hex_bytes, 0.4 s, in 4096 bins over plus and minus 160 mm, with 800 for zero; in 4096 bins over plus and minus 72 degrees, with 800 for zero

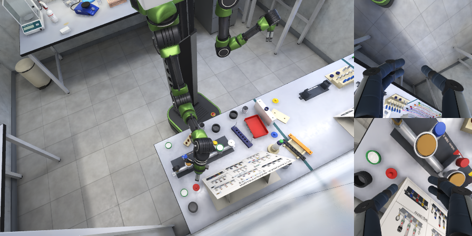R 13 1103 262, 0 100 1, 29 -1 96, 63, tips 0 -41 145, 12 39 146, -12 39 147. L 573 1011 1192, 19 98 5, 31 -11 94, 34, tips 0 26 145, 12 -25 146, -12 -25 146. Base. Camera 1218, -9 87 48, 99 10 0

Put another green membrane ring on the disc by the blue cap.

9C94539B37FE7FA839800800800800800800800800800800800800800800800800BAD800800800800800800800800800800800800
